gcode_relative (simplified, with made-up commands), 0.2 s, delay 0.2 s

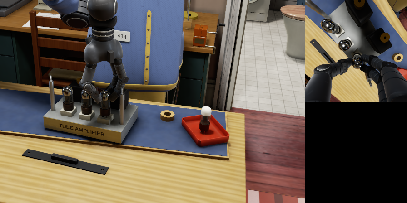R 668 -75 150, -1 1 -100, -56 83 1, 19, tips 0 -20 175, 15 22 177, -15 20 177. Camera 1725 33 725, -87 3 -49, 1 100 5

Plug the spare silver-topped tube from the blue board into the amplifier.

G91 G1 X0.2 Y0.5 Z-3.0 A-0.2 B-0.2 C8.5 S3.4
